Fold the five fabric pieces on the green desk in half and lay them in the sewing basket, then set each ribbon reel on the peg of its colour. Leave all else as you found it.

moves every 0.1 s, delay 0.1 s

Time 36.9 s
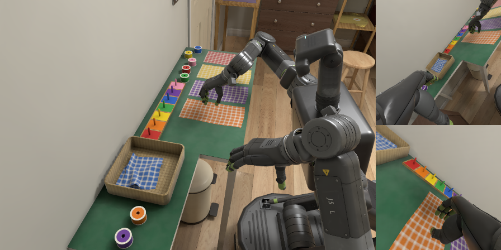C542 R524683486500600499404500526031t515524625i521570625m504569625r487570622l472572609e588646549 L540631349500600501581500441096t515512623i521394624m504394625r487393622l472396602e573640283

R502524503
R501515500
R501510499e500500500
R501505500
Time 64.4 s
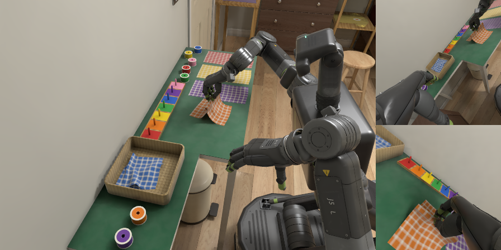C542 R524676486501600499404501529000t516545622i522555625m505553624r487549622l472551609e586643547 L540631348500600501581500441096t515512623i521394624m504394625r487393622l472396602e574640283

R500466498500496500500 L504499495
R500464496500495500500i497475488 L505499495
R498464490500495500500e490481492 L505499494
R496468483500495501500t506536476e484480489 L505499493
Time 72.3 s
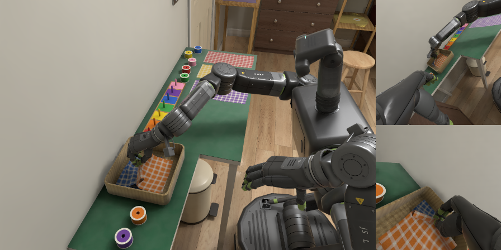C542 R456682400483599504401484497000t515545622i521555625m505552624r487548622l472550609e530640467 L547631336500600501581500441096t515512623i521394624m504394625r487393622l472396602e585644279

R492510503500500502500
R493508503500500502500
R495506503500500502500
hold
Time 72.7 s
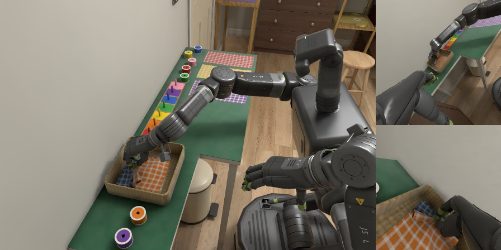C542 R451686401481598505402481496000t515545622i521555625m505552624r487548622l472550609e530643466 L547631336500600501581500441096t515512623i521394624m504394625r487393622l472396602e585644279

R500500502500500501500
R501498501
hold
hold
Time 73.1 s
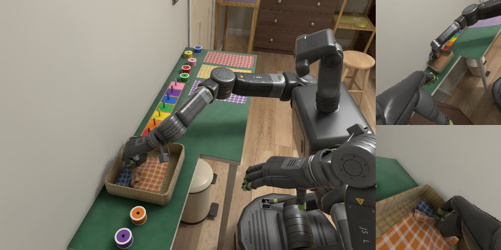C542 R451687401480598505402480496000t515545622i521555625m505552624r487548622l472550609e530644466 L547631336500600501581500441096t515512623i521394624m504394625r487393622l472396602e585644279

hold
hold
R501498501
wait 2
R500498502499501498500t506533480i498478489m499491495r500502500l500502500
R499498502499502497500t503515492i499490495m499499498r500508500l499506500
R499498501499502497500t501493501i499504499m499509501r500511500l499511500
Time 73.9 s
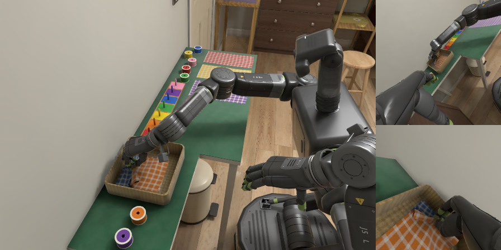C542 R450687401482598504402482498000t515545622i522555625m504553624r487551622l472552609e530643465 L547631336500600501581500441096t515512623i521394624m504394625r487393622l472396602e585644279

R499499501499502497500t500485503i499509500m500511502r500514500l500513500
R498498501499503496500t501482503i500510500m500511502
R498498502498503496500t500488502i500507501m500505501l501506500
R498498502498503497500t500497500i500502500
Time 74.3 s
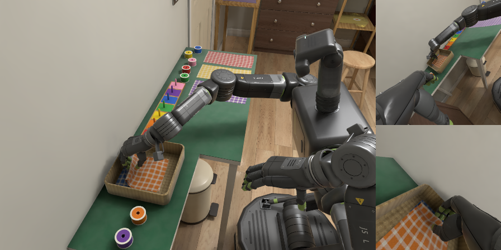C542 R449687401487599503401487501022t515528624i521565625m504565626r487564622l472565609e530644462 L547631336500600501581500441096t515512623i521394624m504394625r487393622l472396602e585644279

R499498502499502497500i500499500
R499493501500501499500
R499486501
R499482501500500502500
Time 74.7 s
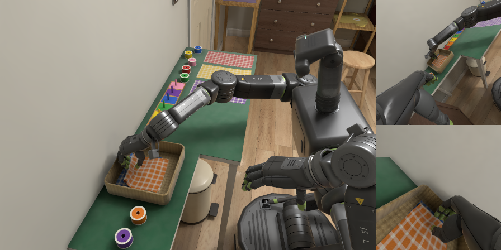C542 R449685402489599503401489503021t515529624i521564625m504565626r487565622l472567609e530643460 L547631336500600501581500441096t515512623i521394624m504394625r487393622l472396602e585644279

R500482501500500502500
R500483501
R500484501500500502500
R500489501
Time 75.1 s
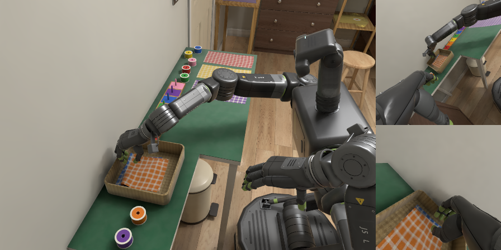C542 R448679402488599503401488503021t515529624i521564625m504565626r487565622l472567609e531641460 L547631336500600501581500441096t515512623i521394624m504394625r487393622l472396602e585644279

hold
hold
hold
R508495507500501499500t500494500i500506500m500505499r500506500l500506500
R515490514t500489500i500512500m500511499r500512500l500512500
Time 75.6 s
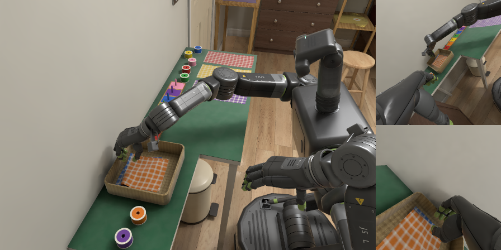C542 R448677402487599503401486503021t515529624i521564625m504565626r487565622l472567609e531640460 L547631336500600501581500441096t515512623i521394624m504394625r487393622l472396602e585644279

R522484522500502498500t500486500i500515500m500514500r500515500l500515500
R527483526499503498500r500510500l500509500
R531481532499503497500t500494500l500505500
R534483536499503497500l500501500
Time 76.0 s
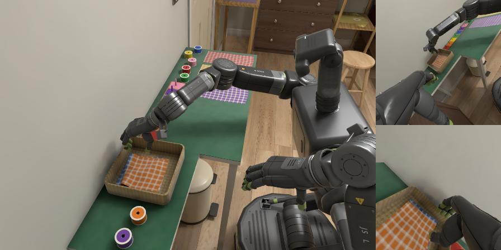C542 R457672410489599503401488507050t515515624i521580625m504579625r487580622l472582609e531637471 L547631336500600501581500441096t515512623i521394624m504394625r487393622l472396602e585644279

R535486540499503497500e510488547
R536491542499503497500
R535496544500503497500
R535499544500503497500
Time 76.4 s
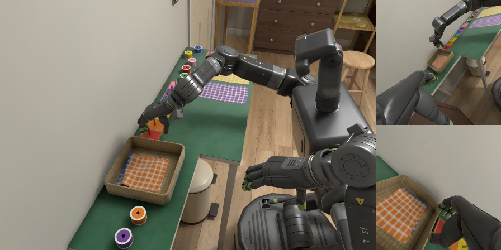C542 R470667425492600502401492511052t515513624i521580625m504580625r487581622l472583610e534633490 L547631336500600501581500441096t515512623i521394624m504394625r487393622l472396602e585645279

R534500544500503497500
R533499544499503497500
R533500544e524501542
R534500545500502498500
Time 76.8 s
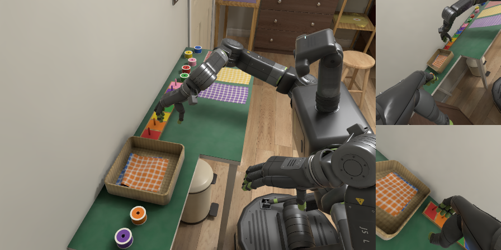C542 R485668445495600501401495515052t515513624i521580625m504580625r487581622l472583610e544634513 L547631336500600501581500441096t515512623i521394624m504394625r487393622l472396602e585645279

R534500545500503498500
R533500544499503497500
R533500544499503497500
R533500544500503497500e537504535
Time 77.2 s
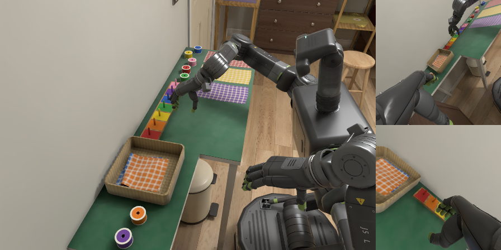C542 R498668462497600500402497519052t515513624i521580625m504580625r487581622l472583610e556636529 L547631336500600501581500441096t515512623i521394624m504394625r487393622l472396602e585645279

R533501544500503498500
R533501544500503498500
R532503544500502498500
R530504545500502498500
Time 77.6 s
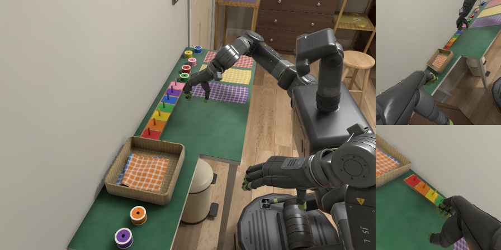C542 R510669479499600500403499523052t515513624i521580625m504580625r487581622l472583609e573639541 L547631336500600501581500441096t515512623i521394624m504394625r487393622l472396602e585645279

R528507547
R527508547500501499500
R526509547500501499500
R526509547
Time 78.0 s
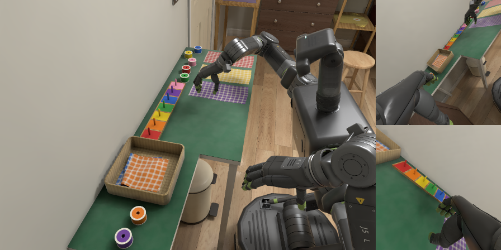C542 R521672498501600500403501524052t515513624i521580625m504580625r487581622l472583609e594646550 L547631336500600501581500441096t515512623i521394624m504394625r487393622l472396602e585645279

R525509546500501500500
R525510546500502500500
R525513546
R523517544500501499500e551512497
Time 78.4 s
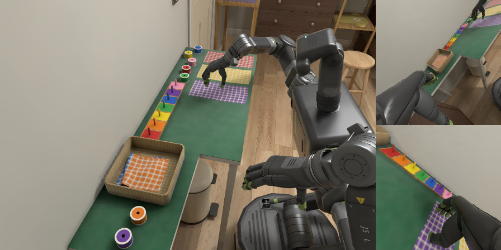C542 R531677516501600500403501526052t515513624i521580625m504580625r487581622l472583610e617651552 L547631336500600501581500441096t515512623i521394624m504394625r487393622l472396602e585645279

R518524535e541513495
R511529524e530509494
R506530514
R503526508
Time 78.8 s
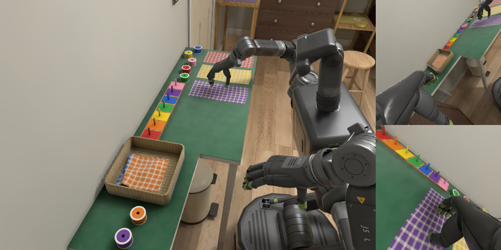C542 R536686527501600499404502526052t515513624i521580625m504580625r487581622l472583609e629655550 L548631336500600500581500441096t515512623i521394624m504394625r487393622l472396602e585645279

R501517503
R500510500
R500505500
R500504500
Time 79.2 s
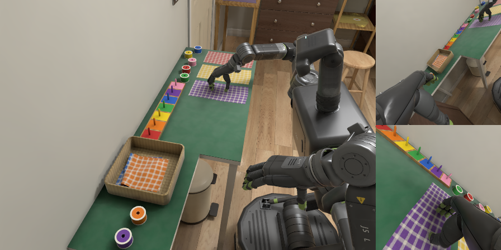C542 R536693528501600500404501526052t515513624i521580625m504580625r487581622l472583610e633655549 L547630336500600500581500441096t515512623i521394624m504394625r487393622l472396602e585645279

hold
hold
Rm500501500
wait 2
Rt500506500i500494500m500495500r500494500l500496500
Rt500512500i500489500m500489500r500489500l500490500
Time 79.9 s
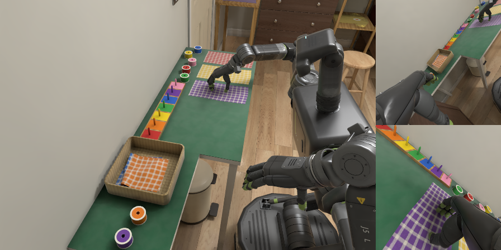C542 R536693528501600500404501526050t515514624i521580625m504579625r487579622l472581610e633655549 L547631336500600500581500441096t515512623i521394624m504394625r487393622l472396602e585645279

Rt500512500i500488500m500489500r500488500l500489500
Rt500511500i500488500m500489500r500488500l500490500
Rt500510500i500488500m500491501r500495500l500493500
Rt501515496i500490498m500496499r500496500
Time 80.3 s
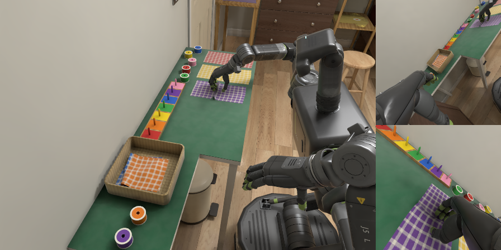C542 R536693528501600500404501526023t515528625i521568626m504565625r487565622l472568610e633655549 L547631336500600500581500441096t515512623i521394624m504394625r487393622l472396602e585645279

Rt503532486i499480493m501491496r500495500l501494500
Rt506540478i499476490m501487495r500494500l501493500
Rt504528483
Rt504523486r500497500
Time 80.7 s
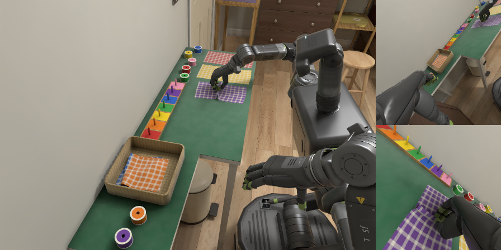C542 R536693528501600500404501526000t516549618i521558623m505556622r487559622l473561610e633655549 L547631336500600500581500441096t515512623i521394624m504394625r487393622l472396602e585645279

Rt503518490i499483494m500495498r500497500l500497500
Rt502512495i499487496m500496499r500497500
Rt501506498i499490497m500498500r500497500l500497500
Rt500500501i499493498m500499500r500497500l500497500
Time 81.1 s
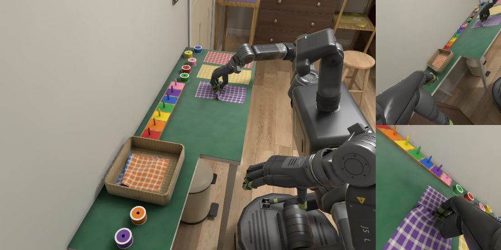C542 R536693528501600500404501526000t516549619i521558624m504555623r487556622l473558610e633655549 L548630336500600500581500441096t515512623i521394624m504394625r487393622l472396602e585645279

Rt500497503i499495499m500500501
Rt500494503i499496499
Rt500494503i500497500m500500501r500499500
Rt500495502r500498500l500499500
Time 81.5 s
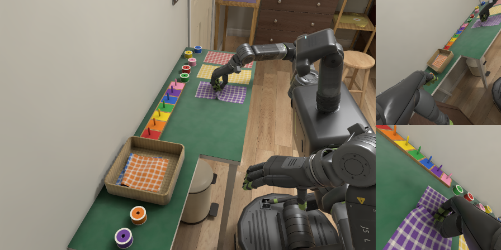C542 R536693528501600500404501526000t515543622i521557625m504555624r487554622l473555610e633655549 L547631336500600500581500441096t515512623i521394624m504394625r487393622l472396602e585645279

Rt500496501i500499500
Rl500498500
Rt500492502i500506501m500506501r500509499l501506499
Rr500508499
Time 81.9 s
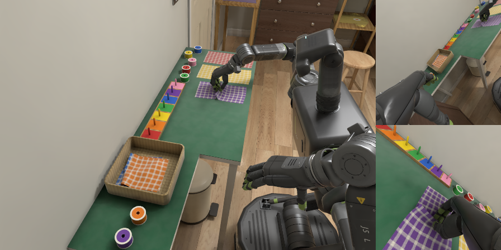C542 R536693528501600500404501526002t515539623i521557625m504555625r487552622l473554610e633655549 L547631336500600500581500441096t515512623i521394624m504394625r487393622l472396602e585645279

Rt500495501i500507501m500506501r500508500l500506500
Rt500496500m500505500l499505500
R500500500t500496500i500505500
Ri500504501
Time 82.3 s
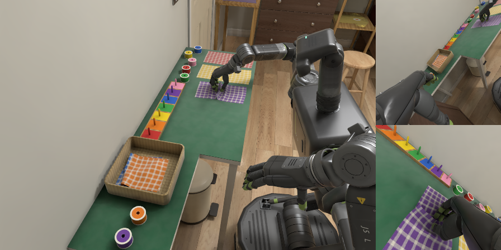C542 R536693528501600500404501526014t515533624i521562625m504563625r487562621l472563609e633655549 L548631336500600500581500441096t515512623i521394624m504394625r487393622l472396602e585645279

hold
Rm500499500
Rt500501500m500498500
hold
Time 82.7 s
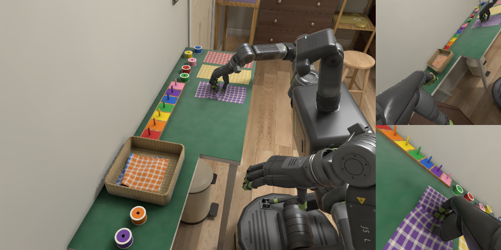C542 R536693528501600500404501526015t515532624i521563625m504562625r487562621l472564609e633655549 L548631336500600500581500441096t515512623i521394624m504394625r487393622l472396602e585645279

Ri501501500r500499500
Rt500504500i500495500m500496500r500495500l500496500
R500502501t500504500
R500502500t500504500i500495500m500496500r500495500l500496500
R501502500500500500500t500504500i500494499m500496500r500495500l500496500
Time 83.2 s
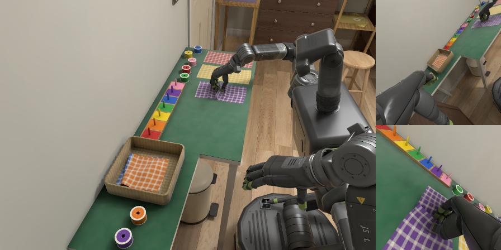C542 R536693528501600500404501526008t515536624i521560626m504558625r487557622l472560609e633655549 L547631336500600500581500441096t515512623i521394624m504394625r487393622l472396602e585645279

Rt500504500i500493499m500496500r500495500l500496500
R501502500t500504500i500494500m500495500r500495500l500495500
Rt499504500i500495500m500495500r500495500l501495500
Rt499505500i500494499m500495500r500495500l501495500
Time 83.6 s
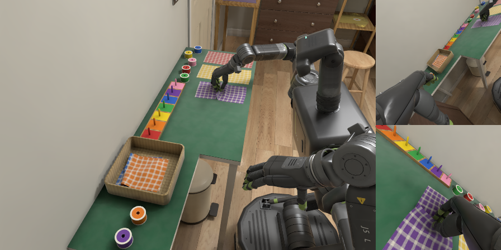C542 R536693528501600500404501526000t515539625i521554626m504552625r487550622l472554609e633655549 L548631336500600500581500441096t515512623i521394624m504394625r487393622l472396602e585645279

Rt500506500i500493499m500495500l500495500
R500502500t500506499i500496499m500499499
Rt502523490i498486494m500494496
Rt505539478i497477489m501488493
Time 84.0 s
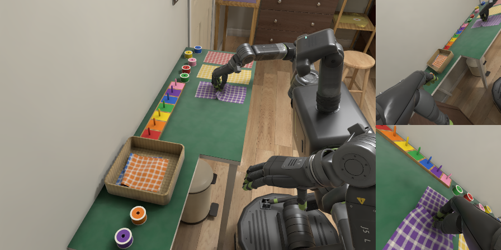C542 R536693528501600500404501526000t515541625i521552626m504550625r487547622l472549609e633655549 L548631336500600501581500441096t515512623i521394624m504394625r487393622l472396602e585645279

Rt507548469i497472485m501486492
Rt508546470m501487493
hold
hold
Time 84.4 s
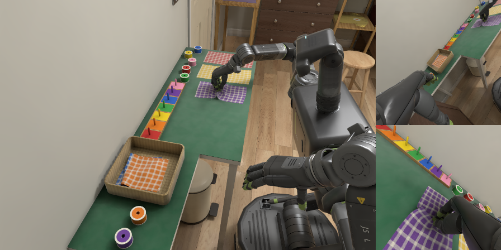C542 R536693528501600500404501526000t515543624i522550626m505551625r487547622l472549609e633655549 L547631336500600500581500441096t515512623i521394624m504394625r487393622l472396602e585645279

Rt507544471
Ri496474486
R500500500
R500498500
R499495500
R499492500
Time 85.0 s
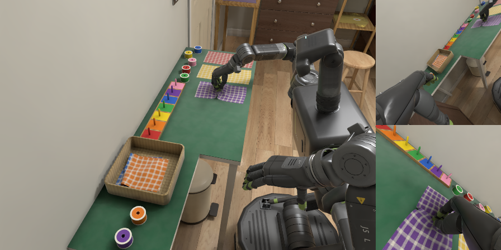C542 R536693529501600500404501526000t515544624i522550626m506551625r487547622l472549609e633655549 L547631336500600500581500441096t515512623i521394624m504394625r487393622l472396602e585645279

R500488500
R500485500
R500483500
R500481499
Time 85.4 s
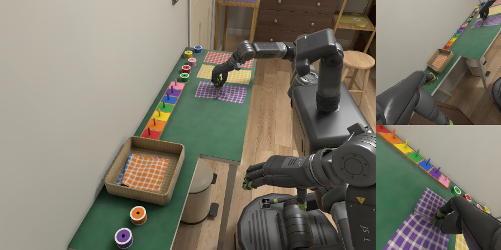C542 R536688529501600500404501526000t515543624i522550626m506551625r487547622l472549609e632654550 L547630336500600500581500441096t515512623i521394624m504394625r487393622l472396602e585645279

R500480499
R500479499
R500482500
R500489500
